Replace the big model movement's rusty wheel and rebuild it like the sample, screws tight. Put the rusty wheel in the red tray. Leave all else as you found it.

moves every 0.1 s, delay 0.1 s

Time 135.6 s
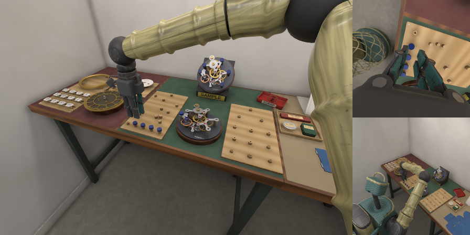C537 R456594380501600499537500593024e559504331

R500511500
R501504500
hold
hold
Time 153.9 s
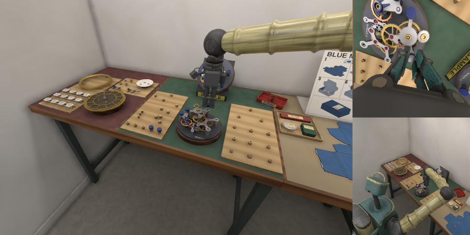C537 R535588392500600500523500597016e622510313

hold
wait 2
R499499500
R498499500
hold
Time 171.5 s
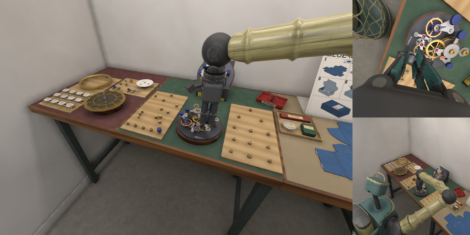C537 R529586361499600500517500599016e630505302

hold
hold
R499500500
hold
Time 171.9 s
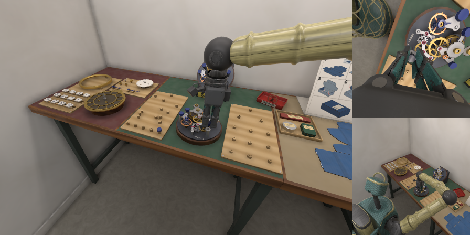C537 R530588361500600500516500599016e632506301

R499501500
hold
R499500500
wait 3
R500502500
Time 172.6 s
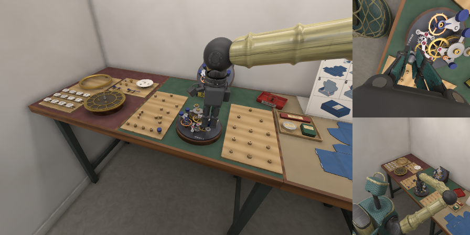C537 R530588361500600500516500599016e631506302

R500504500
R500506500
R500506500
R500505500
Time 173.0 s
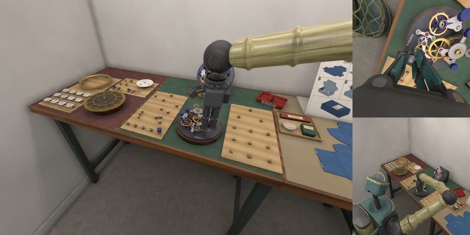C537 R530590361500600500516500599016e631506302

R500505499
R500505499
hold
R499501500
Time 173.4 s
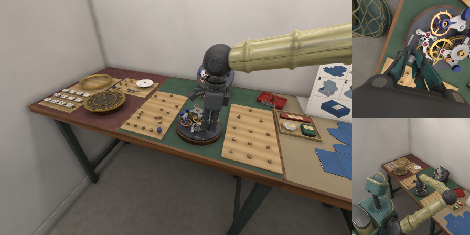C537 R530592361500600500516500599016e631507303

hold
hold
R499500500500515500500e497496499
R500500500500529500500
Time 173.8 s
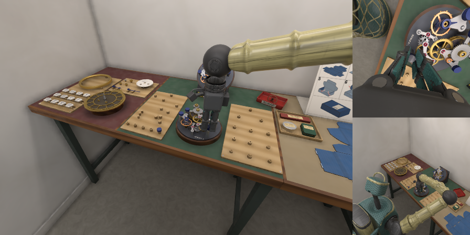C537 R530592361500600500518500598016e631507303

R500500500500534500500
R500500500500532500510e491486494
R500500500500520499506
hold
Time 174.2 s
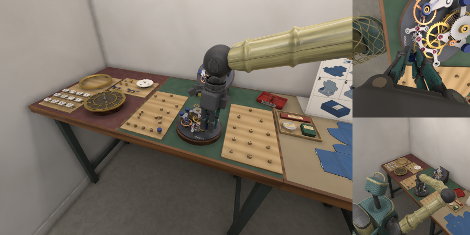C537 R530593361500600500561500579023e628501300

R499499500500501500500
R500499500
R502499503
R502499506
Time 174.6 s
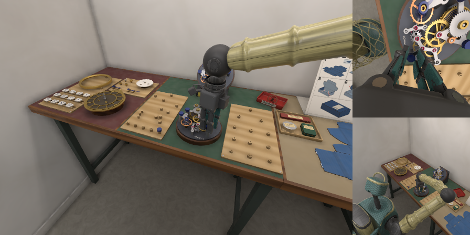C537 R530592362500600500563500577023e627500300

R494499509
R487499513e488501512
R485499509
R491499498
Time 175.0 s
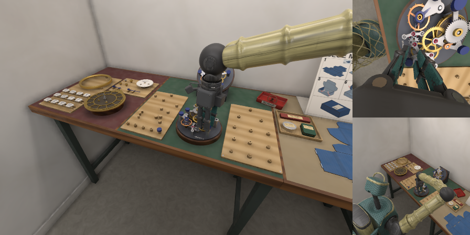C537 R527592364500600499563501577023e625501303

R503499488
R512499484
R516499481e519503484
R516499482
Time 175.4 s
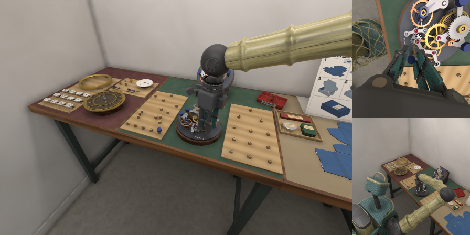C537 R530592360500600501563499578024e628500299

R514499492
R508499502
R497500512
R487501516
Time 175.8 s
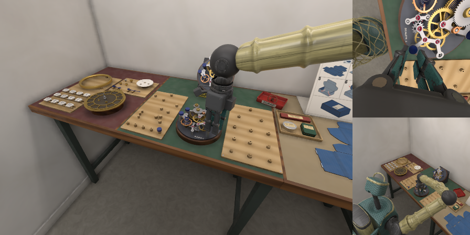C537 R533592359500600500563500578024e630501298

R483501519e483500518
R483501518e483500517
R486501509e487498509
R491501498e494497501
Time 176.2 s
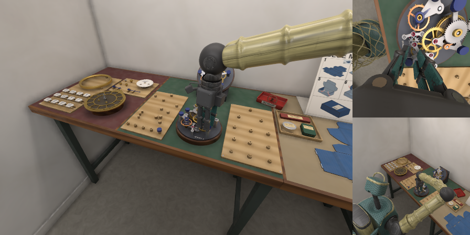C537 R526592364500600499563501578022e624501304

R502500488
R512499484
R517499481
R517499482
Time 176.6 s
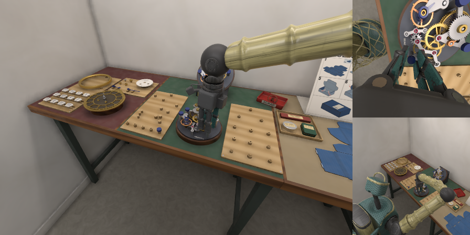C537 R530592360500600501563499578024e628500299

R514499492e514505491
R508499503
R497500512
R487501516
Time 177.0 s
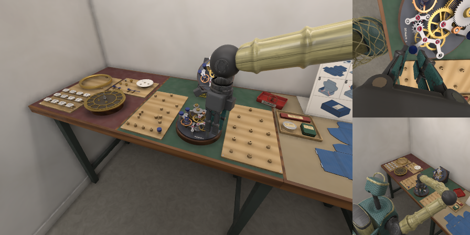C537 R534592359500600500563500578024e632501297

R483501519
R483501518
R486500508e488499510
R491500498
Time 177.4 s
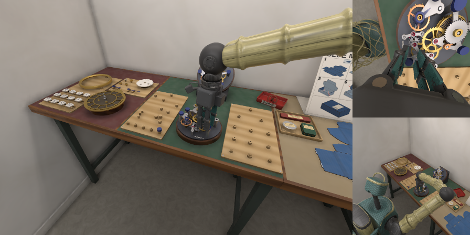C537 R527592364500600499563501578023e625500303

R502500489
R512500484
R517500481
R517500482e519504485
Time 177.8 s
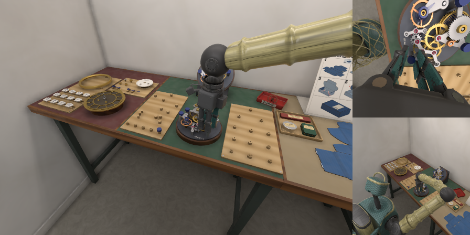C537 R529592360500600500563499578023e626500300

R514499492
R508499503
R496500511
R487501516
